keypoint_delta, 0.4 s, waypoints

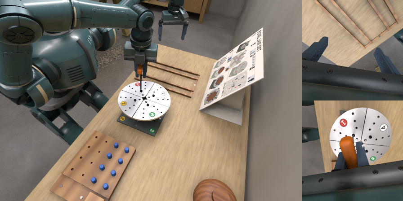R -19 417 509, 0 100 0, 100 0 -8, 17. L 122 414 796, 1 100 1, -99 1 -15, 106. Base. Camera 617, 4 75 67, 100 -5 0

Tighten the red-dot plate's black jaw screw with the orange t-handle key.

R498501498525501484479501518 L500500500
